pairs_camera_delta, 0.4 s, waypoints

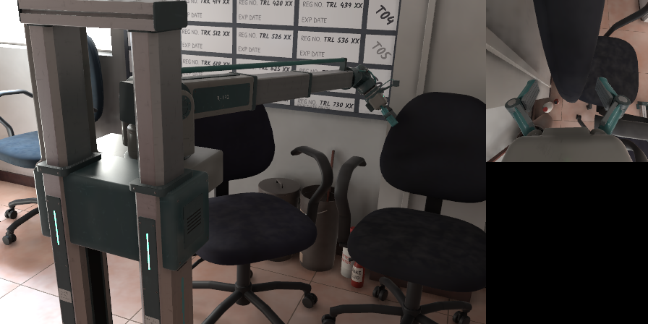R 587 -151 1900, 63 78 -3, -33 23 -92, 96. Base. Camera 1282, 1 -94 -34

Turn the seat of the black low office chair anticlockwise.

position x=+18 y=+24 z=-1 rotation rx=+0.0 ry=-0.2 rz=+0.0 grip=-40 | base forward=+0 left=+0 turn_left=+0.0
